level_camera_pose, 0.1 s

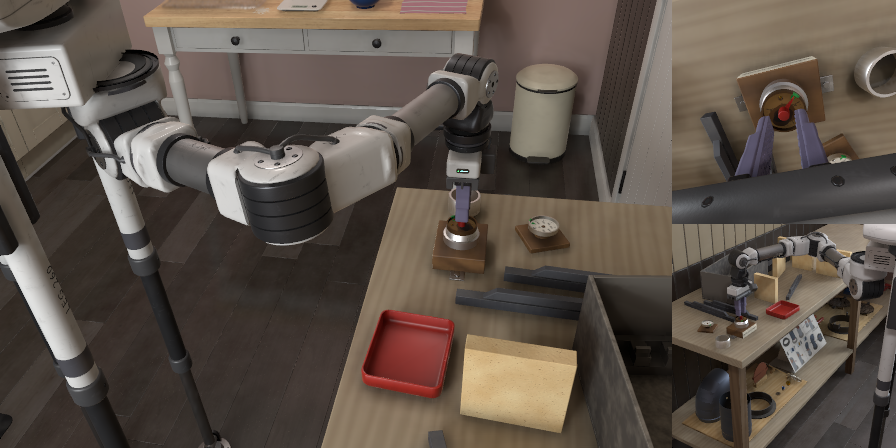R 164 595 827, 1 100 0, 24 -1 97, 23. Base. Camera 1489, -4 59 80, 100 7 0
R541649457501600500524499597023 B500500500

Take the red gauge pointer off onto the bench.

R541650457
